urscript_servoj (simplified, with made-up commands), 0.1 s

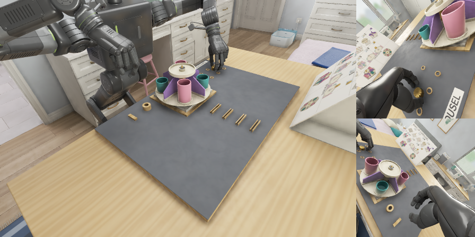R joints 136 76 -99 135 -83 73 -142, 358 -201 1072, 0 0 -100, 91 41 0, 15, tips 15 32 124, 24 62 125, 7 62 126, -10 41 66, -21 39 59. L joints 125 76 -121 134 73 -52 33, 395 262 914, 0 0 -100, -86 50 0, 33, tips 15 -23 125, 23 -72 125, 6 -71 125, -10 -40 66, -22 -39 60. Torso joints 235. Base. Camera 839 -500 1341, -51 55 -66, 76 65 -5
right: servoj([2.3765, 1.3341, -1.7360, 2.3490, -1.4506, 1.2751, -2.4859])
right: rq_move(214)
right: set_thumb([0.015, 0.032, 0.124])
right: set_index([0.024, 0.062, 0.125])
right: set_middle([0.007, 0.062, 0.126])
right: set_ring([-0.010, 0.041, 0.066])
right: set_little([-0.021, 0.039, 0.059])
left: servoj([2.1772, 1.3206, -2.1188, 2.3323, 1.2729, -0.9032, 0.5818])
left: rq_move(168)
left: set_thumb([0.015, -0.023, 0.125])
left: set_index([0.023, -0.072, 0.125])
left: set_middle([0.006, -0.071, 0.125])
left: set_ring([-0.010, -0.040, 0.066])
left: set_little([-0.022, -0.039, 0.060])
set_torso([0.235])
set_base([0.000, 0.000, 0.0000])

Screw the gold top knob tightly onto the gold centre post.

right: servoj([2.3763, 1.3355, -1.7362, 2.3488, -1.4506, 1.2749, -2.4875])
right: rq_move(213)
right: set_thumb([0.015, 0.031, 0.124])
right: set_middle([0.007, 0.062, 0.125])
right: set_little([-0.021, 0.040, 0.058])
left: servoj([2.1686, 1.3187, -2.1210, 2.3333, 1.2583, -0.8976, 0.5902])
left: rq_move(190)
left: set_thumb([0.015, -0.028, 0.125])
left: set_index([0.023, -0.069, 0.125])
left: set_middle([0.006, -0.066, 0.125])
left: set_little([-0.021, -0.039, 0.059])
set_base([0.000, 0.000, 0.0003])
